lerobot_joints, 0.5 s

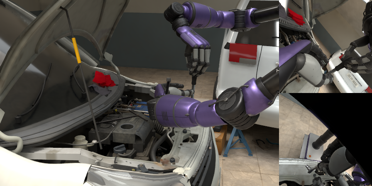R joints 69 47 -66 95 111 -107 -104, 606 -350 315, 4 4 -100, -91 42 -2, 15, tips 26 60 217, 37 98 219, 7 103 220, -22 96 213, -48 100 192. L joints 45 -1 -60 49 134 -52 -15, 652 -297 221, -66 -75 -6, -75 66 0, 56, tips 26 -41 218, 37 -123 220, 7 -123 220, -22 -124 213, -48 -128 191. Torso joints 635. Camera 442 1545 726, 23 -93 -27, -97 -24 1
{"right_j1.pos": 68.6, "right_j2.pos": 46.7, "right_j3.pos": -65.9, "right_j4.pos": 95.1, "right_j5.pos": 111.1, "right_j6.pos": -106.6, "right_j7.pos": -104.2, "right_grip.pos": 9, "right_thumb_x.pos": 26.5, "right_thumb_y.pos": 59.9, "right_thumb_z.pos": 217.0, "right_index_x.pos": 36.6, "right_index_y.pos": 98.3, "right_index_z.pos": 218.8, "right_middle_x.pos": 7.0, "right_middle_y.pos": 103.3, "right_middle_z.pos": 219.7, "right_ring_x.pos": -21.5, "right_ring_y.pos": 96.0, "right_ring_z.pos": 212.7, "right_little_x.pos": -48.2, "right_little_y.pos": 99.5, "right_little_z.pos": 191.5, "left_j1.pos": 44.5, "left_j2.pos": -0.8, "left_j3.pos": -60.4, "left_j4.pos": 49.4, "left_j5.pos": 133.7, "left_j6.pos": -51.7, "left_j7.pos": -15.4, "left_grip.pos": 33, "left_thumb_x.pos": 26.0, "left_thumb_y.pos": -40.5, "left_thumb_z.pos": 217.9, "left_index_x.pos": 36.8, "left_index_y.pos": -122.7, "left_index_z.pos": 219.5, "left_middle_x.pos": 7.4, "left_middle_y.pos": -122.8, "left_middle_z.pos": 219.7, "left_ring_x.pos": -21.7, "left_ring_y.pos": -123.8, "left_ring_z.pos": 212.7, "left_little_x.pos": -48.0, "left_little_y.pos": -127.8, "left_little_z.pos": 191.4, "t1.pos": 635.0}

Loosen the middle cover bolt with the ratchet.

{"right_j1.pos": 68.6, "right_j2.pos": 46.7, "right_j3.pos": -65.7, "right_j4.pos": 95.1, "right_j5.pos": 111.2, "right_j6.pos": -106.5, "right_j7.pos": -104.2, "right_grip.pos": 0, "right_thumb_x.pos": 28.7, "right_thumb_y.pos": 87.5, "right_thumb_z.pos": 207.9, "right_index_x.pos": 35.1, "right_index_y.pos": 83.3, "right_index_z.pos": 213.8, "right_middle_x.pos": 8.0, "right_middle_y.pos": 87.3, "right_middle_z.pos": 211.7, "right_ring_x.pos": -21.5, "right_ring_y.pos": 95.9, "right_ring_z.pos": 212.8, "right_little_x.pos": -48.3, "right_little_y.pos": 99.5, "right_little_z.pos": 191.6, "left_j1.pos": 44.5, "left_j2.pos": -0.7, "left_j3.pos": -60.5, "left_j4.pos": 49.7, "left_j5.pos": 133.6, "left_j6.pos": -51.5, "left_j7.pos": -15.2, "left_grip.pos": 34, "left_thumb_x.pos": 26.2, "left_thumb_y.pos": -40.6, "left_thumb_z.pos": 217.9, "left_index_x.pos": 36.9, "left_index_y.pos": -122.6, "left_index_z.pos": 219.6, "left_middle_x.pos": 7.4, "left_middle_y.pos": -122.8, "left_middle_z.pos": 219.6, "left_ring_x.pos": -22.2, "left_ring_y.pos": -124.3, "left_ring_z.pos": 213.2, "left_little_x.pos": -48.0, "left_little_y.pos": -128.0, "left_little_z.pos": 191.4, "t1.pos": 635.2}
